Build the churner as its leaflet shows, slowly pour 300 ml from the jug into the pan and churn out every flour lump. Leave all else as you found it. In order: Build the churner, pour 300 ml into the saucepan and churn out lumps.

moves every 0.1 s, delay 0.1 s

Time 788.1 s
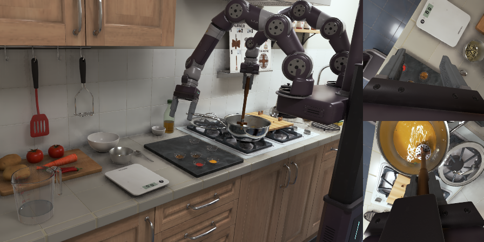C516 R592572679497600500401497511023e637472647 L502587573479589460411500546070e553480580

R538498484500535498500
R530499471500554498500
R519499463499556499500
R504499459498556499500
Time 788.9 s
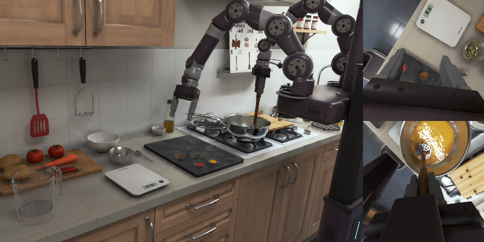C516 R598572655499600501490499600023e643464635 L502587573479589460411500546070e553480580

R461499502499553502500
R476499504500533502500
hold
R500498499
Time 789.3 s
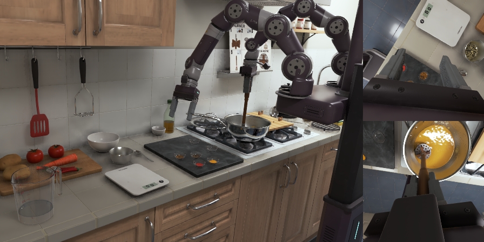C516 R585572656499600502549499587023e635469635 L502587573479589460411500546070e553480580

hold
hold
hold
hold
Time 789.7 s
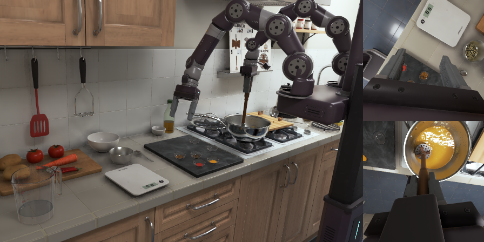C516 R585572656499600502549499587023e635469635 L503587573479589460411500546070e553480580

hold
R522500498499525501500
R542501498499549502500
R547501509499556500500
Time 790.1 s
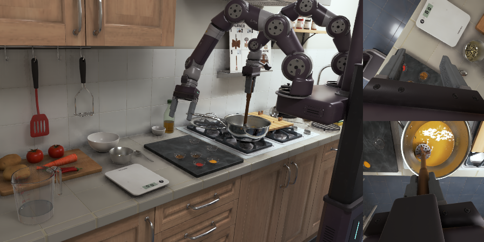C516 R590572655497600501570501571023e637468635 L502587573480589460411500546070e553480580

R540501523498556499500
R526501535499557499500
R511500542499557499500
R494499541500557500500
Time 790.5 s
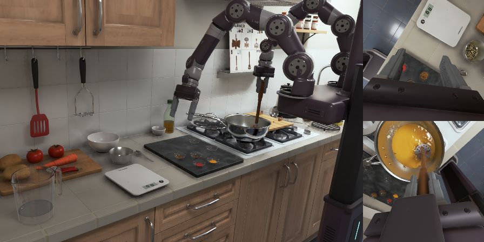C516 R605573666498600500600502493023e645464639 L503587573479589460411500546070e553480580

R481499534501556499500
R470499522501555500500
R463499510502548501500
R462499494502509501500
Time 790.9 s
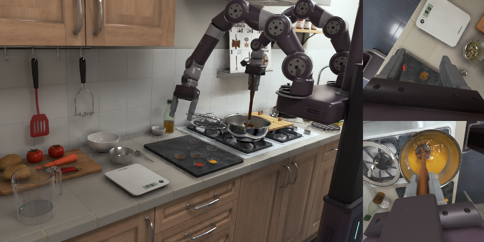C516 R595573679500600499560500420023e640470647 L502587573479589460411500546070e553480580

R466499479501465501500
R476498468500446501500
R490498461500443501500
R507499460500443501500
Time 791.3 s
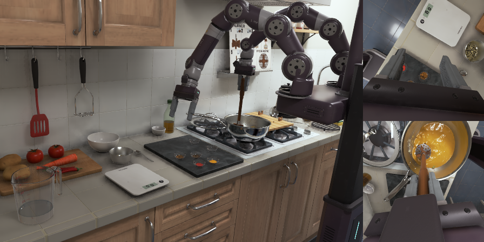C516 R582573670499600501590501457023e632474644 L502587573479589460411500546070e553480580

R522498465500443500500
R534498477500443499500
R540499490500443498500
R541499506500443498500
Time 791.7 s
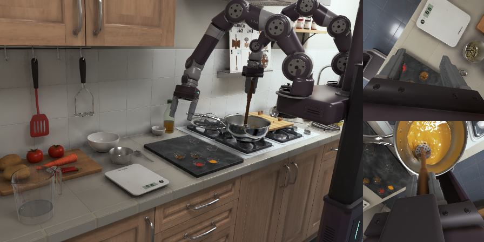C516 R591573656497600502591502542023e637468635 L502587573479589460411500546070e553480580

R536499520500443498500
R523499531500443498500
R509499537501442499500
R493499537501442500500
